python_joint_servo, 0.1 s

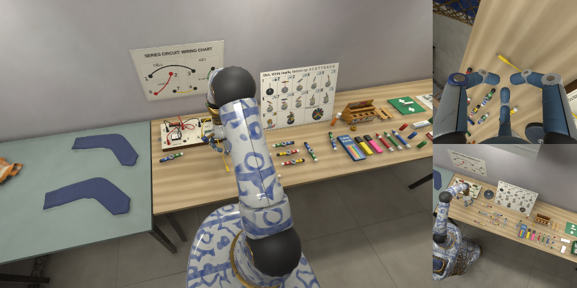R joints -4 50 -6 89 0 63 -3, 486 -26 93, -37 -8 -92, 93 0 -38, 20, tips 0 -18 133, 16 9 133, -16 10 133. Torso joints 576. Base. Head -14 53. Camera 12 133 812, 58 -15 -80, -24 -97 0
arm.servo_j([-0.065, 0.871, -0.113, 1.560, 0.002, 1.096, -0.044])
arm.gripper.move(0.020)
arm.move_thumb(0.000, -0.018, 0.133)
arm.move_index(0.016, 0.009, 0.133)
arm.move_middle(-0.016, 0.010, 0.133)
torso.move(0.576)
base.move(0.000, 0.000, 0.000)
head.move(-0.245, 0.925)

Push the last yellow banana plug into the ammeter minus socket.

arm.servo_j([-0.019, 0.974, -0.083, 1.494, 0.011, 1.133, -0.122])
arm.move_thumb(0.000, -0.017, 0.132)
arm.move_index(0.016, 0.010, 0.133)
head.move(-0.246, 0.922)
